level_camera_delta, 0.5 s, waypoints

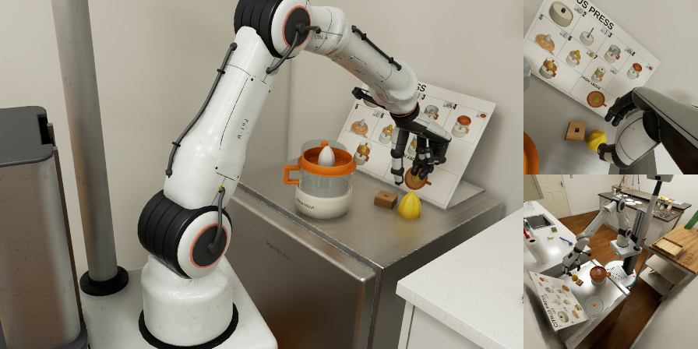R 383 592 1232, 0 100 -1, 81 1 59, 51, tips 21 31 176, 34 103 178, 9 103 177, -14 57 93, -30 55 85. Base. Camera 706, 1 44 90, 100 -2 0

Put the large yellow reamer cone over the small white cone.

R514518498501495499499t500499500i500500500m500500500r500500500l500500500 B500500500
